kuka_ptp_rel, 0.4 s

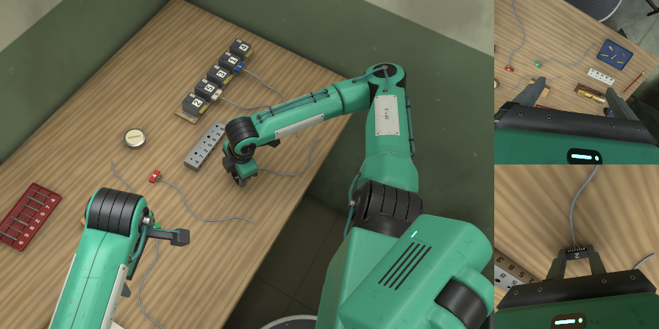R joints 2 78 -20 123 70 -82 -8, 400 -437 13, 0 0 -100, -70 71 0, 37. L joints 105 13 -84 97 -75 97 -94, 499 -48 315, 0 0 -100, 0 100 0, 110. Torso joints 659. Base. Camera 276 192 1184, 8 -50 -86, -96 -26 6

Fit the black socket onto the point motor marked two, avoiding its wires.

R: PTP_REL {A1 2.29, A2 4.06, A3 3.90, A4 1.27, A5 6.86, A6 -2.91, A7 6.23}
R: GRIP(27.7)
